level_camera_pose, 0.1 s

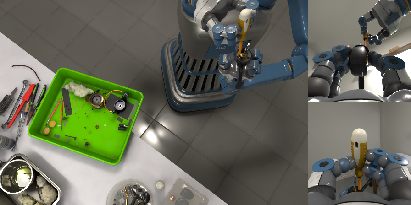R 184 439 310, 57 -17 -80, -78 20 -60, 11, tips 0 -17 106, 16 18 109, -15 15 109. L 235 582 312, -16 -98 -9, -97 14 22, 23, tips 0 23 115, 15 -22 117, -15 -22 117. Camera 901, 0 95 31, 100 0 0
R546610328557483420422520440011t500500500i500500500m500500500 L559646328484402491403514522023t500500500i500500500m500500500

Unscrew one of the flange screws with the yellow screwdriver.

R546610327557483420422520440000t500510492i500491494m499493496 L559645328484402492403514522007t500484491i491512494m510513493
